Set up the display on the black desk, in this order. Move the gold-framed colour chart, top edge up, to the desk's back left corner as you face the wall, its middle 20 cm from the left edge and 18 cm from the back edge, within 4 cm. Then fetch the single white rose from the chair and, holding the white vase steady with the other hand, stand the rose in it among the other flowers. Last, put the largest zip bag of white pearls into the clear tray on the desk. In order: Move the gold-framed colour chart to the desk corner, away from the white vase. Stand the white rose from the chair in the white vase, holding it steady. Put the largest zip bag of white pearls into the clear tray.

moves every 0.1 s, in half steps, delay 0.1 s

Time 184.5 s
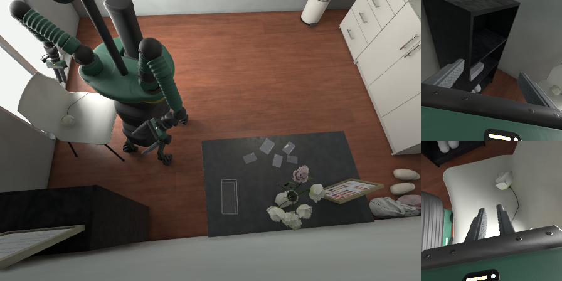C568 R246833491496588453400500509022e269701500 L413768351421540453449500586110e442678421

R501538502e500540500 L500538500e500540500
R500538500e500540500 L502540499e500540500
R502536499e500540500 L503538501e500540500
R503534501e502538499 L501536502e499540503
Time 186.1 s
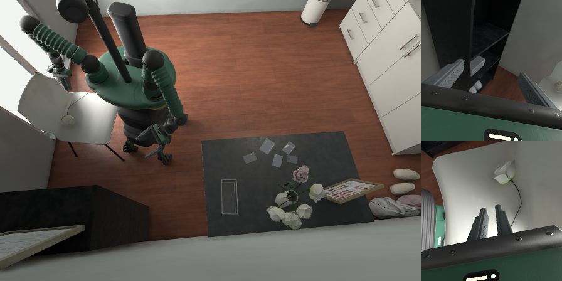C568 R245851489497590457400500507017e268717495 L413784351421540453449500586110e441695423

R475552444536486496500
R472550444537486497500
R472550444538486499500
R475548444537488497500
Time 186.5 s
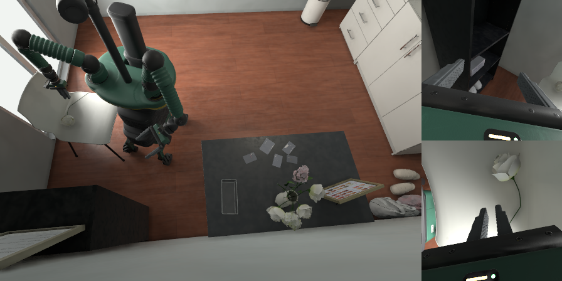C568 R239863476503598482400503496017e261723474 L413784351421540453449500586110e441695423

R475548444537488497500
R474548446538486499500
R471548452538486499500
R469548461535486498500
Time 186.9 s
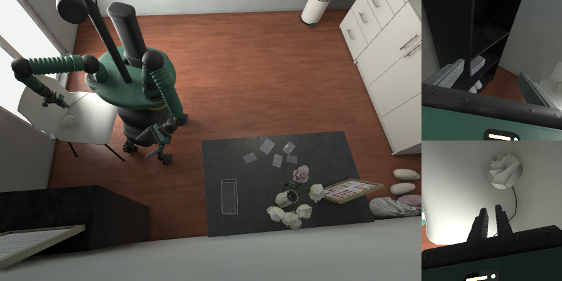C568 R233875464506599510401507487017e263739440 L413784351421540453449500586110e441695423

R468552478535486498500
R466554499537486497500
R463554520535486498500
R464552536532486498500
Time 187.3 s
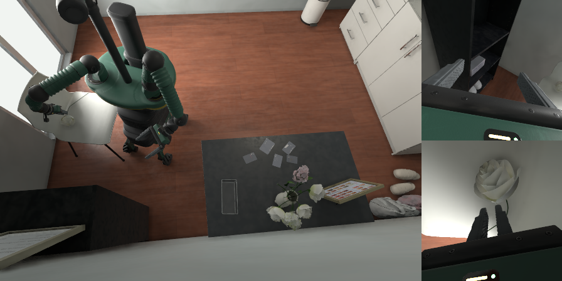C568 R227885458506594534403513481017e272765420 L413784351421540453449500586110e441695423

R471542536526490500500
R480528528517492501500
R490512514 L501498502
hold
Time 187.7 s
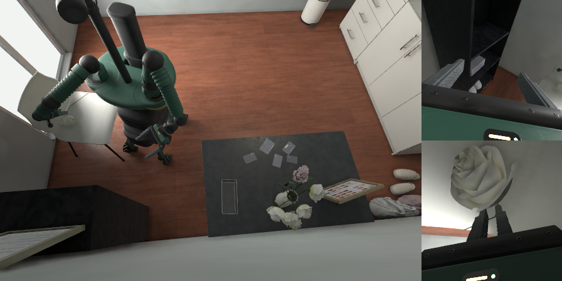C568 R220896465504583555405520476017e274785422 L413784351421540453449500586110e441695423

hold
R499498503
R497510514
R495522525501500502500
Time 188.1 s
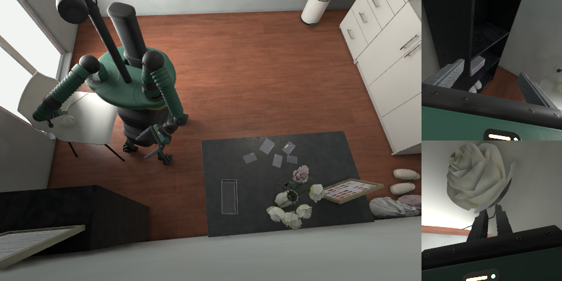C568 R219896465503583556405520475017e274786423 L413784351421540453449500586110e441695423

R496526527
R499524524
R499514513
R501502504
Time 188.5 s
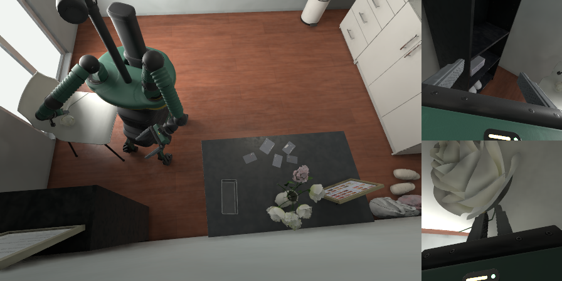C568 R218901470503583556405520475017e272791427 L413784351421540453449500586110e441695423

hold
hold
hold
hold
R498498501
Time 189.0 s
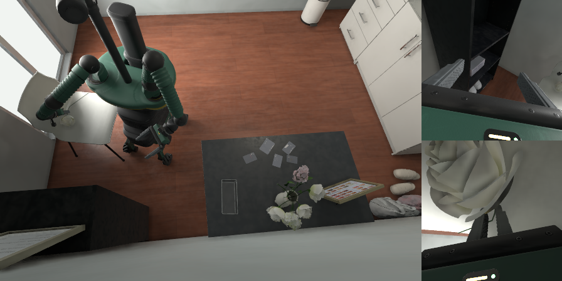C568 R218903471503583556405520475017e272792427 L413784351421540453449500586110e441695423

hold
hold
R501496502
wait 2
R501500502500502500500
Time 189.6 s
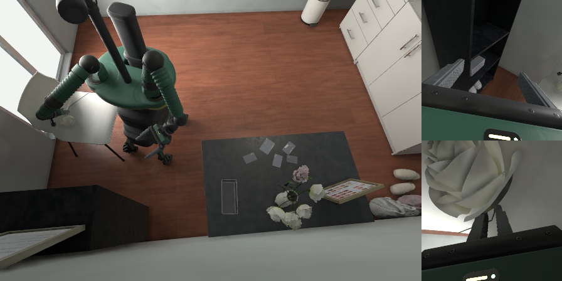C568 R218903471503583556405520475017e272792427 L413784351421540453449500586110e441695423

R502504503
R502506506
R503506508
R503506508
